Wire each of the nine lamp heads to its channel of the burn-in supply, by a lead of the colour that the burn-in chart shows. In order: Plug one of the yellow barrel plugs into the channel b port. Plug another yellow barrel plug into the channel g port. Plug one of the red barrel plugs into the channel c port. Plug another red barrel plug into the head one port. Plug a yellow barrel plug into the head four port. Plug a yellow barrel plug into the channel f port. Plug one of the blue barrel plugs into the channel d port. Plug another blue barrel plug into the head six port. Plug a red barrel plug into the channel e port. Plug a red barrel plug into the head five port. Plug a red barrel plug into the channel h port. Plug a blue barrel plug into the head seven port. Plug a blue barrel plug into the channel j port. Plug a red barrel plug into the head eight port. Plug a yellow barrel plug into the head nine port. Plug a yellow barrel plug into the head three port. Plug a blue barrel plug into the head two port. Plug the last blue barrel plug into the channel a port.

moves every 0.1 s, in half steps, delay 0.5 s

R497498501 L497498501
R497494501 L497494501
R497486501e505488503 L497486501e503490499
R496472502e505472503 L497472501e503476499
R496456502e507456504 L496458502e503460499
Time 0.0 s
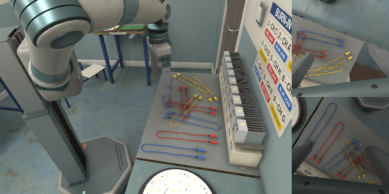C539 R505606401500600500473500596128e458518333 L502599509500600500473500596128e449545574

R496444502e504448505 L496444502e501450498
R497432501e501444506 L496432502e501444496
R497434501e501446506 L497434501e502446497
R497440501e504446505 L497440501e502448497
R497446501e507448504 L497446501e503450499
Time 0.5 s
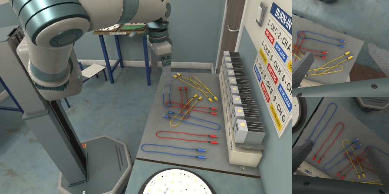C539 R505604401500600500473500596128e458516333 L502597509500600500473500596128e449543574

R499446502e507446504 L499448502e503450499
R497444501e507446504 L497446501e503450499
R496444502e505446503 L497446501e503450499
R496442502e505446503 L496442502e501448498
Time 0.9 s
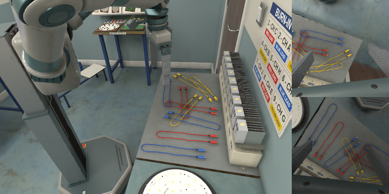C539 R505594401500600500473500596128e457507333 L502587509500600500473500596128e449534574

R496444502e505446503 L496444502e501448498
R497444501e505446503 L496446502e503448499
R497446501e507446504 L497446501e503448499
R497446501e507446504 L497446501e503450499
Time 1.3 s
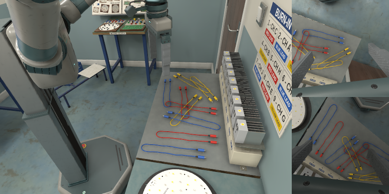C539 R505585401500600500473500596128e458497333 L502578509500600500473500596128e449525574

R496448502e507446504 L497448501e503450499
R496454502e508448506 L497456501e504454501
R496466502e508460506 L496468502e504466501
L496482502
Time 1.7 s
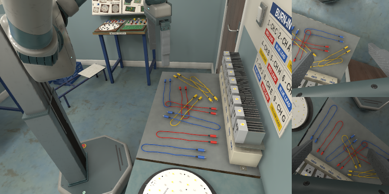C539 R505575401500600500473500596128e457488333 L502568509500600500473500596128e449515574

hold
hold
hold
R497496501 B502497496
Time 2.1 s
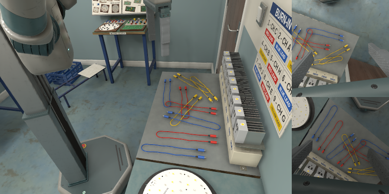C539 R505567401500600500473500596128e458479333 L502560509500600500473500596128e449506574

B506491485
B512481470
B518472456
B523464444
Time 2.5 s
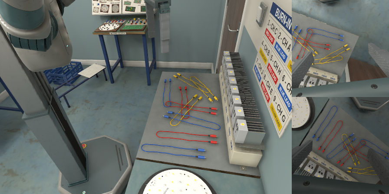C539 R505565401500600500473500596128e458476333 L502558509500600500473500596128e449504574

B526458435
B528455429
B528454428
B526455429
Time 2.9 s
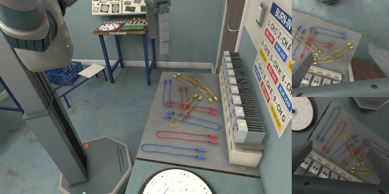C539 R505564394500600499477501597128e456476326 L507558502500600499477501597128e458504568

B524458434
B522464443
B518472455
B513481468
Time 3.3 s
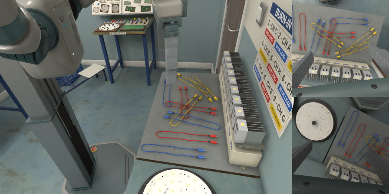C539 R508565354499600500496500600128e446476298 L531558459499600500495500600128e493504535

B507490483
hold
hold
hold
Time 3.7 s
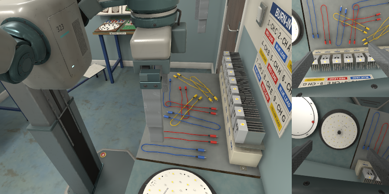C539 R501565314500600501515499599128e429476271 L543558413500600501515500599128e522504495

hold
hold
hold
hold
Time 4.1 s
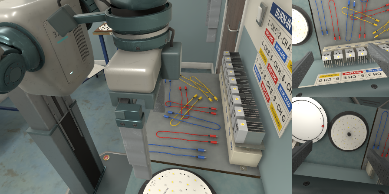C539 R497565302500600501521499598128e424476264 L546558399500600501521500598128e529504482

hold
hold
hold
L494502498498498503500
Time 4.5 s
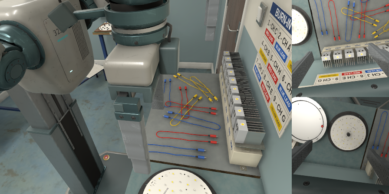C539 R497565303500600500521500598128e424476264 L546558399500600500521500598128e529504482

L488506492494496506500
L483510486489492509500
L473512482485490514500e504516512
R498498503 L465512477480486518500e504518515
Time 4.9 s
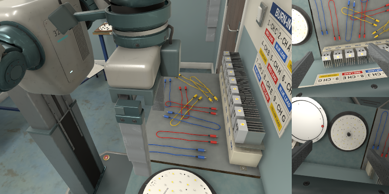C539 R497565303500600500521500598128e424476264 L546558399500600500521500598128e529504482

L457512471476482525500e504522519
L450512464473476530500e505530525
L444508458471472536500e505534528
L440500453468466544500e505538532
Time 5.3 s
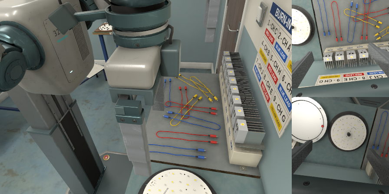C539 R497565303500600500521500598128e424476264 L544559398497600497519503598128e530505482

L438490449466462550500e504544537
L439480444465456556500e503550543
L443466445463452562500e501554544
L452452443466446569500e499556548
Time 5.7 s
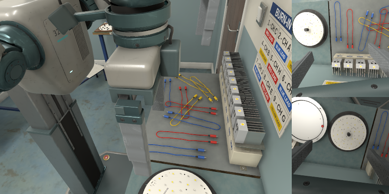C539 R497565303500600500521500598128e424476264 L538561393485598484508517598128e530508486

L464438447466442576500e496556548
L482428452467438584500e493558553
L504422459470436591500e490564558
L528418469473434597500e487566559
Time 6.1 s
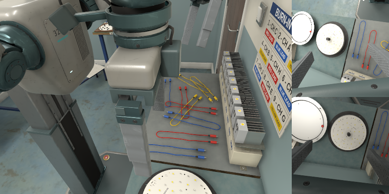C539 R497565303500600500521500598128e424476264 L528561384466586461479534592128e531515492

L553420478476432604500e484562556
L579428493477430610500e479564560
L604444507481430615500e475564563
L626464525483430619500e472562559
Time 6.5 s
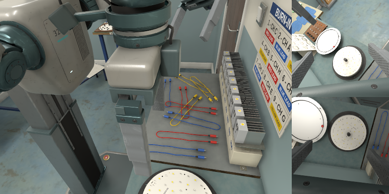C539 R497565303500600500521500598128e424476264 L521552374453558433437532571128e530523501

L641490542483430621500e469564561
L650522560485430623500e466558561
L650554577487430624500
L645586593488430625500
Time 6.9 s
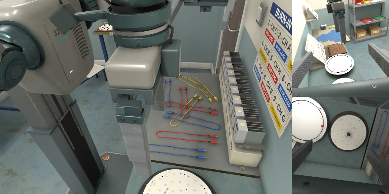C539 R497565303500600500521500598128e424476264 L529538369462520409407492537128e527532511

L630616607489430623500
L610642620492432620500
L584662629494432616500
L556676635496434613500
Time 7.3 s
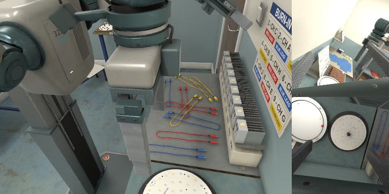C539 R497565303500600500521500598128e424477264 L552535375498496400428431504128e522542521

L527684639498434607500
L498686639501436602500e455524542
L469682639504438597500e455526537
L445672634506440591500e458520534
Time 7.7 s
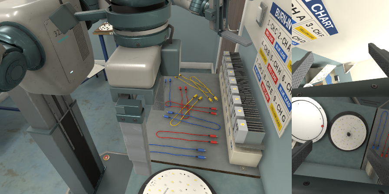C539 R497565303500600500521500598128e424477264 L575553392540504408494400493128e514549531

L426660628510444586500
L411644621511448580500
L401624611511452573500
L396606601514456565500
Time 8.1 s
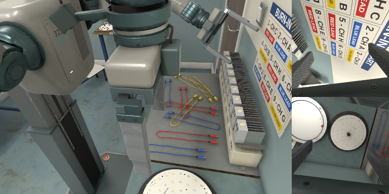C539 R497565303500600500521500598128e424477264 L583584415559536428557418506128e505554540

L398588590514462558500
L400572580514466551500e476510515
L408556568513472545500e479508513
L420542557513476538500
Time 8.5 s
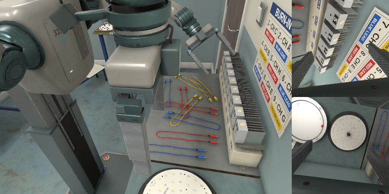C539 R497565303500600500521500598128e424476264 L572612438553568449585456529128e497557547

L434530545510482531500
L449522533509486523500
L464514521506490516500
L479506513
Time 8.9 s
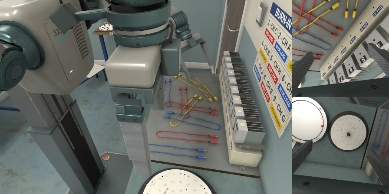C539 R497565303500600500521500598128e424476264 L555629454535587466586485549128e491557551

hold
hold
hold
L498498499
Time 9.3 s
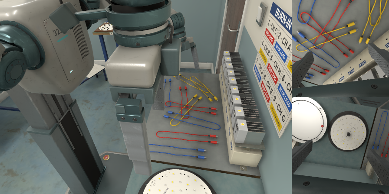C539 R497565303500600500521500598128e424476264 L542636463521595475581498559128e488557553

hold
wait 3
L497496498
hold
hold
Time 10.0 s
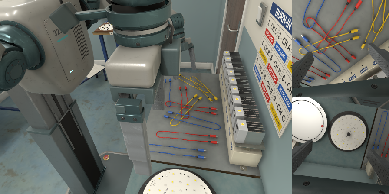C539 R497565303500600500521500598128e424476264 L540637464518596477579500561128e488557553

hold
L515510496497504498460
L534526492495510497460
L562546486490518493460
L584558482487524491460
L601568479485528490460
L609572477483530489478
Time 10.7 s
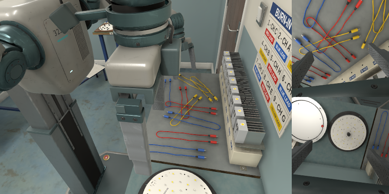C539 R497565303500600500521500598128e424476264 L540637464518596477579500561128e488557553

L609574477483530489500
L606572480483528489500
L584570482487524491500
L561568488490520493500
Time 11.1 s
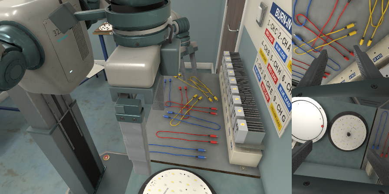C539 R497565303500600500521500598128e424476264 L549643462518594471585501553047e491560551

L532560492493514496500e523538462
L514548497495510497500e515526474
L503530499e508516484
hold
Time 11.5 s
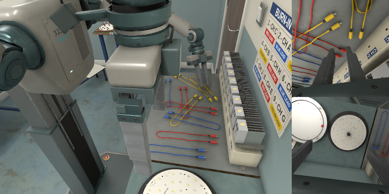C539 R498565303500600500521500598128e424476264 L567656458516590459593501537025e499569543

L500502500501500498500
hold
hold
hold
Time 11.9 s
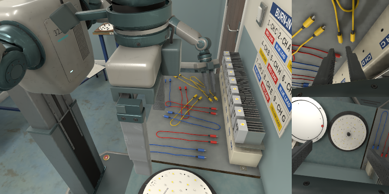C539 R498565303500600500521500598128e424476264 L576667457513587453596501528025e503576536

L498514499503498499500
L498530499504498501500
L498542499
L498540499
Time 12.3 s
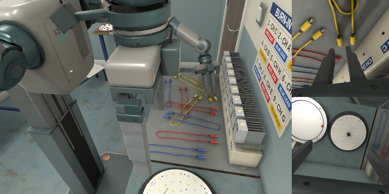C539 R497565303500600500521500598128e424476264 L576669457513587452596500527025e504576535

L497534501
L498524499
hold
hold
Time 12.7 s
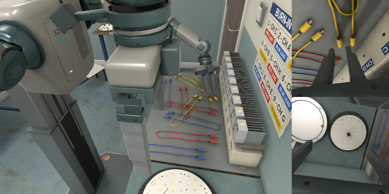C539 R497565303500600500521500598128e424476264 L576671456514587453596500527025e504577534

hold
L497498501500500500475
hold
hold
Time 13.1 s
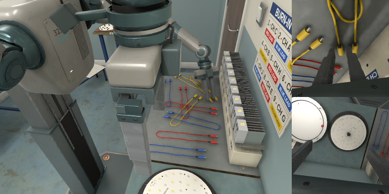C539 R497565303500600500521500598128e424476264 L576678456513588454596500528025e505581532

hold
hold
hold
L500478500500492500500
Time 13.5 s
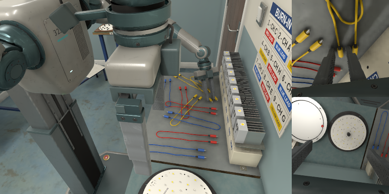C539 R497565303500600500521500598128e424476264 L576678456513588454596500528024e505581532

L499458502500486500500
L500436510500480500500
L498426521500474500500
L504414541500464500500
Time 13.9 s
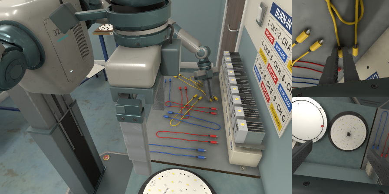C539 R497565303500600500521500598128e424476264 L576678457513588454596500528011e505581532

L506408562500452500500
L510416589500438500500e455440559
L511434606500426500500
L512478619498420499500
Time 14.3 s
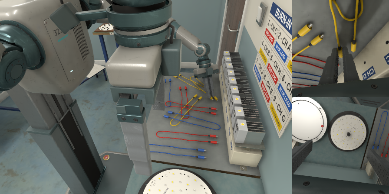C539 R498565303500600500521500598128e424476264 L576673457516588455594500534011e503578535

L513520617498418499500
L518552599498428499500
L527564574500440500500
L540558544500454500500
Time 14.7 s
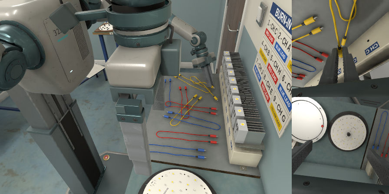C539 R497565303500600500521500598128e424476264 L577659467528588461582499557011e497569544

L551548520501464498500
L552532501501476498500
L542520495501484498500
L525510495
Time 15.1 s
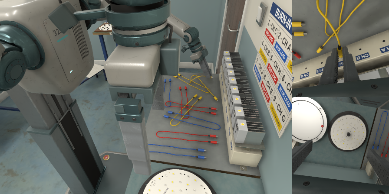C539 R497565303500600500521500598128e424476264 L580659486542588477547500588011e490566550

hold
L501498498500498500500
hold
hold
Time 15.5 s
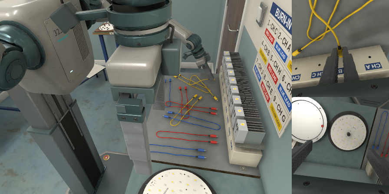C539 R498565303500600500521500598128e424476264 L588668492546588487526500597011e494573545

hold
L507498497
L512498496501502498500
L516498494
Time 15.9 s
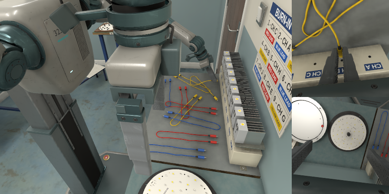C539 R497565303500600500521500598128e424476264 L591670491547588489522500598011e496575543

L515496496
L515496496
L515496496
L516496494
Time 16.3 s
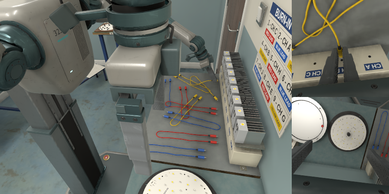C539 R497565303500600500521500598128e424476264 L592670491547588490522500598011e496575542

L518496495
L521496495
L521494495
L521494495
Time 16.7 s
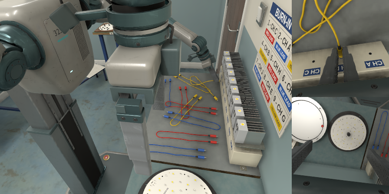C539 R497565303500600500521500598128e424476264 L594670490547588489522500597011e498576541

L512494496
L504496498
L496498499
L494498501
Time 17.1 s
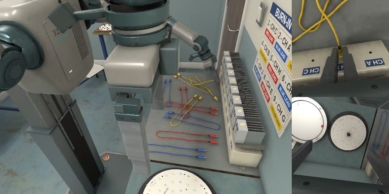C539 R497565303500600500521500598128e424476264 L595670490546588490522500597011e500576539

hold
hold
hold
hold
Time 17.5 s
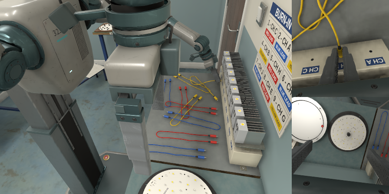C539 R497565303500600500521500598128e424476264 L596670490545588490522500597011e500576539

L496498499500500500511
hold
L496496499
hold
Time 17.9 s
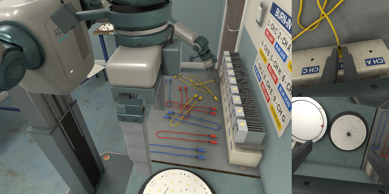C539 R498565303500600500521500598128e424476264 L596670490547588490522500597011e499576540

L497494501
L489480502e497486508
L477464502500498500500e490476518
L463452494500492500500
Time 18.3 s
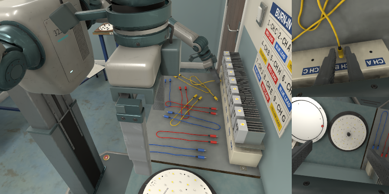C539 R497565303500600500521500598128e424476264 L596670490547588490522500597022e499576540

L449450483500482500503
L435456456500462500500
L423466431500440500500
L415478411500424500500
